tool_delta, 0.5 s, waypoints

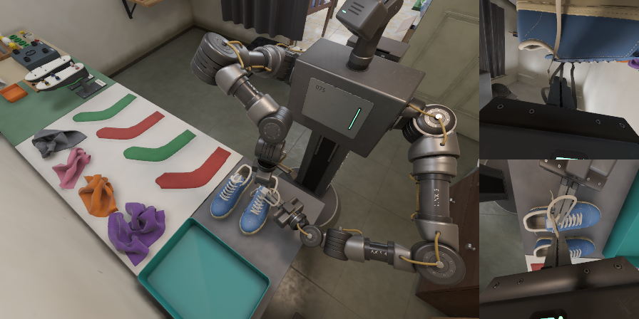R 57 717 387, -4 100 2, -33 0 -94, 1. L 83 793 371, -63 10 77, -78 0 -63, 2. Base. Camera 920, -4 83 56, 100 4 0

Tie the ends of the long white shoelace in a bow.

R496502495500500500499 L505500471492518499498 B500500500
